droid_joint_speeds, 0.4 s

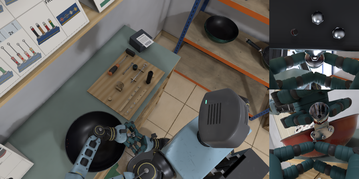R joints -33 -3 -39 90 138 -43 -53, 245 166 51, 53 79 31, 84 -44 -32, 0, tips 19 -7 109, 19 8 109, -19 6 110, -19 -7 113. L joints 70 77 -100 126 -41 59 -8, 248 114 112, -43 -79 -44, 89 -46 -2, 20, tips 19 19 108, 19 -18 108, -19 -5 107, -19 5 106. Torso joints 726. Base. Camera 105 348 1090, 32 -34 -88, -60 -80 9

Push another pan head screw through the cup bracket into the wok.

[0.05, -0.06, -0.03, -0.02, -0.03, 0.06, 0.02, 1.00, 0.000, 0.000, 0.000, 0.000, 0.000, 0.000, 0.000, 0.000, 0.000, 0.000, 0.000, 0.000, 0.00, 0.00, 0.00, 0.00, 0.00, 0.00, 0.00, 0.95, 0.000, -0.001, -0.003, 0.000, -0.001, 0.003, 0.000, 0.000, 0.000, 0.000, 0.000, 0.000, 0.000, 0.000, 0.000, 0.000]
